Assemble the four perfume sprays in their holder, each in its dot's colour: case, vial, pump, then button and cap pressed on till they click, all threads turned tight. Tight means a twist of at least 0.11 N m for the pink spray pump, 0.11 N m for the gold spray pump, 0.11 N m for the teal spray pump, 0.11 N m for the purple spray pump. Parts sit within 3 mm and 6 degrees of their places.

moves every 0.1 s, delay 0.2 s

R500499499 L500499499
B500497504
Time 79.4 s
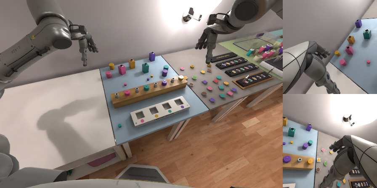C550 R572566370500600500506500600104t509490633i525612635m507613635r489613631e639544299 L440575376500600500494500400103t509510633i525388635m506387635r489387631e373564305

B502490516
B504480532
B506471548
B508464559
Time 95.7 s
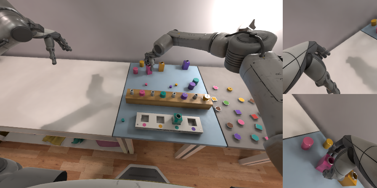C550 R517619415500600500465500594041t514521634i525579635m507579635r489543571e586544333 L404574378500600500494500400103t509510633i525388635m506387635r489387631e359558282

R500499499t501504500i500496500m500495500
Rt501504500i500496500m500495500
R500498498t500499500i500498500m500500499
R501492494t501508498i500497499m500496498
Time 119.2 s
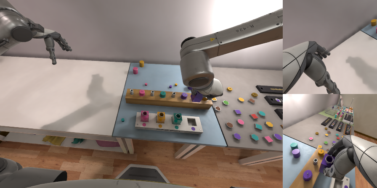C550 R569595332501594534600500496030t514525634i526572636m507572635r489547560e613507313 L404574378500600500494500400103t509510633i525388635m506387635r489387631e359558283

R496534475498501500500t501522494e472517523
R497528483t501522494e477516518
R499518488499501500500t501522494e489514511
Rt501522494
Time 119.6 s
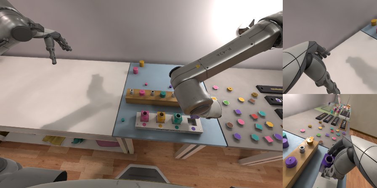C550 R567606317502594533600500494030t514525634i526572636m507572635r489547560e603513322 L404574378500600500494500400103t509510633i525388635m506387635r489387631e359558283

Rt501522494
R501499499t501522494
Rt501522494m499490496
Rt501522494
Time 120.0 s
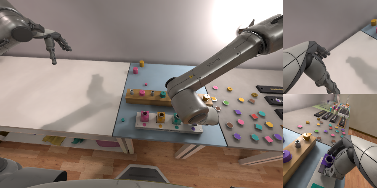C550 R566611315503594533600500493030t514525634i526572636m507572635r489547560e599517324 L404574378500600500494500400103t509510633i525388635m506387635r489387631e359558283

Rt501522494
Rt501522494
Rt501522494
R501500499t501522494
Rt501522494
Rt501522494
R501500499t501522494
R503503499498500501500t501522494
R504506499497499501500t500522494
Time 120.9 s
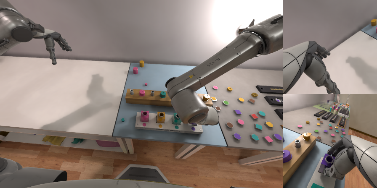C550 R566612315503595532600500493030t514525634i526572636m507572635r489547560e600517324 L404574378500600500494500400103t509510633i525388635m506387635r489387631e359558283

R503509499t500522494
R501510498t500522494
R500511499t500522494
R500511499t500522494
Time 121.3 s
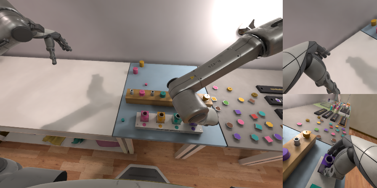C550 R567615315502595530600500494030t514525634i526572636m507572635r489547560e601518324 L404574378500600500494500400103t509510633i525388635m506387635r489387631e359558283

R501509499t500522494
R501506498t500522494
Rt500522494
Rt500522494
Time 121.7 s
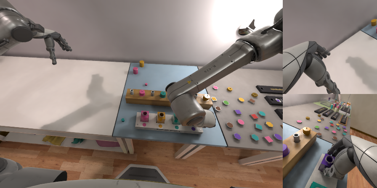C550 R567619315502595530600500494030t514525634i526572636m507572635r489547560e600522326 L404574378500600500494500400103t509510633i525388635m506387635r489387631e359558283

Rt500522494
Rt500522494
R501500499t500517496i499491497m500492497
Rt500506499i500497499m500497499
Rt500499500i500501500m500501500
hold
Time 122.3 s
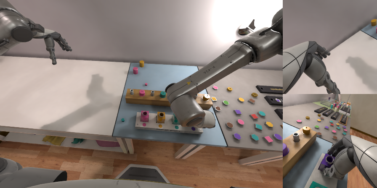C550 R567619314502595530600500494031t514525634i526572635m507572635r489547560e600523326 L404574378500600500494500400103t509510633i525388635m506387635r489387631e359558283

R501499499500499500500i500501500m500501500
Rt500499500i500501500m500501500
Rt500498500i500503500m500503500
R500498499500499500500t499494500i500508500m500508500r500499503
R500495499t499492500i499511500m500510500r500499506
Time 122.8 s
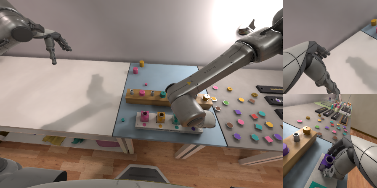C550 R567619314501595530600500495035t514522634i526574636m507574636r489547560e600523326 L404574378500600500494500400103t509510633i525388635m506387635r489387631e359558283

R501489499t499491500i499511500m500511500r500499506
R501483500t499495500r500499506
R502478502496497500500t500499500r500498505
R502475504492494500500r500498504
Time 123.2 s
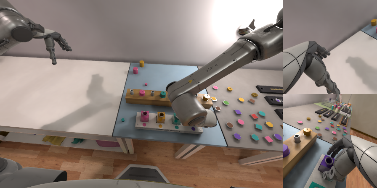C550 R567616314501595530600500495056t513514634i525586636m507586636r489545566e600521325 L404574378500600500494500400103t509510633i525388635m506387635r489387631e359558283

R503473506489491500500
R503473508488489500500e520470476
R503474509487489500500
R502477508488490499500
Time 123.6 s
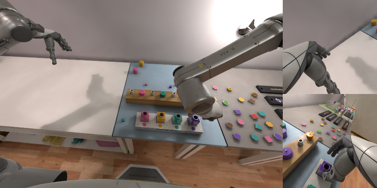C550 R568606316499598518600500505058t513514634i525588636m507588636r489543571e607511319 L404574378500600500494500400103t509510633i525388635m506387635r489387631e359558283

R502481506490492499500
R502486504493494499500
R502492502
R501497500499499500500
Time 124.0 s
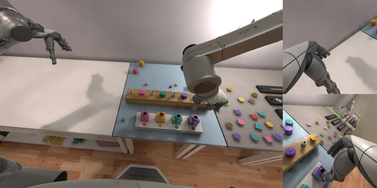C550 R568597319499600502598500518058t513514634i525588636m507588636r489543571e613502311 L404574378500600500494500400103t509510633i525388635m506387635r489387631e359558283

hold
hold
B499499500
B493493499
B483483497
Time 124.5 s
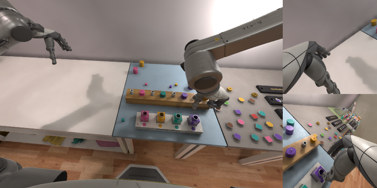C550 R568596319500600500598500520058t513514634i525588636m507588636r489543571e614501310 L404574378500600500494500400103t509510633i525388635m506387635r489387631e359558283

B473473495
B469469495
B473473495
B484484497
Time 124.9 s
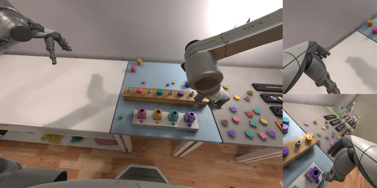C550 R569596318500600500598500519058t513514634i525588636m507588636r489543571e616501308 L404575378500600499494499400103t509510633i525388635m506387635r489387631e360558281

hold
hold
hold
hold
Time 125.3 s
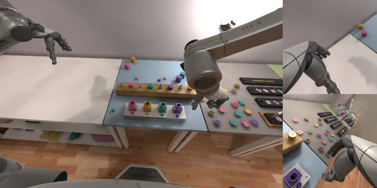C550 R568596320499600500598501520058t513514634i525588636m507588636r489543571e612502311 L403573379500600500494500400103t509510633i525388635m506387635r489387631e358558285

hold
hold
hold
hold
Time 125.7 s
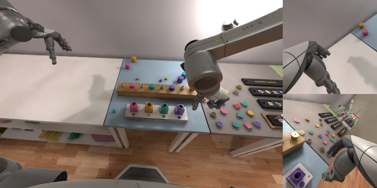C550 R568596319500600500598500519058t513514634i525588636m507588636r489543571e614501310 L404574378500600500494500400103t509510633i525388635m506387635r489387631e359558283

hold
hold
hold
Rt499497501i499504501m499493497
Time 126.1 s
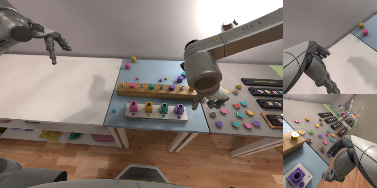C550 R568596319500600500598500519058t513514634i525588636m507588636r489543571e614501309 L404574378500600500494500400103t509510633i525388635m506387635r489387631e359558283

Rt498490501i496513501m498476486
Rt497482500i494520500m499464466
Rt497480498i494519498m500470457
Ri495511497m501484466
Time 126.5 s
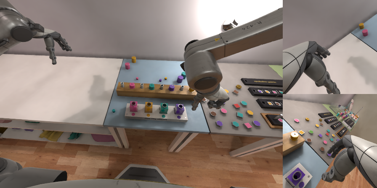C550 R568596319500600500598500519059t512510635i524593637m506578631r489543571e614501310 L404574378500600500494500400103t509510633i525388635m506387635r489387631e359558283

Rm501495482
Rm501498492
Rm501500494
Rm500500496
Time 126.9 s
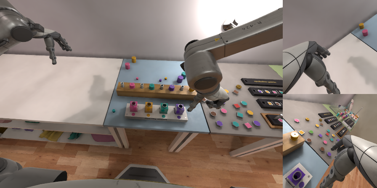C550 R568596319500600500598500519072t509491633i517612634m506547586r489543571e614501310 L404574378500600500494500400103t509510633i525388635m506387635r489387631e359558283

hold
hold
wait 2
R500501505500496500500t500504501i499494502
R499503513500492500500t501507501i499490502
